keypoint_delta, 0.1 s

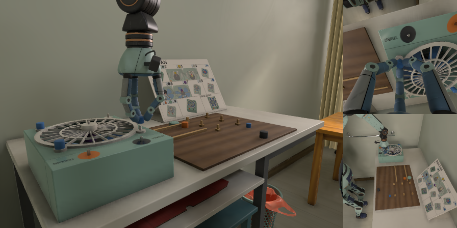R -74 119 530, -3 100 -3, -100 -3 6, 14, tips 0 -15 147, 14 7 146, -12 7 147. Base. Camera 255, 0 22 98, 100 2 0

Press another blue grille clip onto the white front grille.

R500506500486500501514500499t500504498i495497497m506497497 B500500500
